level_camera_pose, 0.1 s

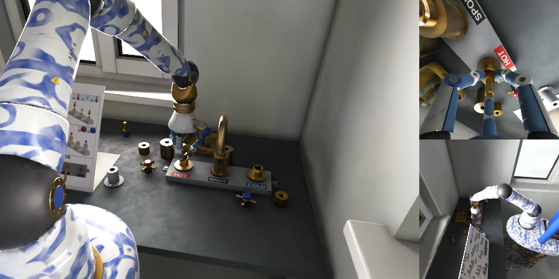R -50 493 718, 0 100 -1, -96 0 -28, 20, tips 0 -18 146, 16 9 147, -16 9 146. Base. Camera 564, 3 52 85, 100 -6 0
R488623429500600499404500472020t500500500i500500500m500500500 B500500500

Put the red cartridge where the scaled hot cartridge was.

R488619430500600499404500472028t500497500i503502500m498501500
